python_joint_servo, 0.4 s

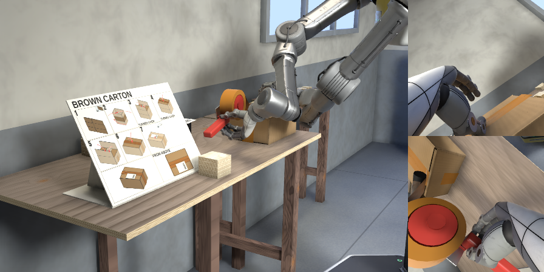R joints 66 -3 -110 60 41 -98 -60, 649 -16 120, 82 -57 0, -21 -31 -93, 16, tips 16 33 134, 25 67 135, 6 65 134, -11 64 130. L joints 41 -3 -96 64 -71 -51 124, 458 -326 139, 58 -57 -58, -42 40 -81, 42, tips 14 -24 131, 25 -82 135, 7 -82 135, -12 -83 131. Torso joints 844. Base. Camera 735 1703 485, -1 -97 -24, -100 1 0
right.servo_j([1.157, -0.048, -1.922, 1.050, 0.719, -1.706, -1.052])
right.gripper.move(0.016)
right.move_thumb(0.016, 0.033, 0.134)
right.move_index(0.025, 0.067, 0.135)
right.move_middle(0.006, 0.065, 0.134)
right.move_ring(-0.011, 0.064, 0.130)
left.servo_j([0.713, -0.054, -1.670, 1.119, -1.243, -0.898, 2.169])
left.gripper.move(0.042)
left.move_thumb(0.014, -0.024, 0.131)
left.move_index(0.025, -0.082, 0.135)
left.move_middle(0.007, -0.082, 0.135)
left.move_ring(-0.012, -0.083, 0.131)
torso.move(0.844)
base.move(0.000, 0.000, 0.000)

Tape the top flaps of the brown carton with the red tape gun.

right.servo_j([1.158, -0.049, -1.922, 1.048, 0.722, -1.709, -1.058])
right.gripper.move(0.001)
right.move_thumb(0.011, 0.059, 0.125)
right.move_index(0.024, 0.051, 0.129)
right.move_middle(0.005, 0.051, 0.127)
right.move_ring(-0.011, 0.062, 0.129)
left.servo_j([0.712, -0.056, -1.681, 1.097, -1.267, -0.906, 2.200])
left.gripper.move(0.058)
left.move_thumb(0.012, -0.008, 0.131)
left.move_index(0.025, -0.082, 0.136)
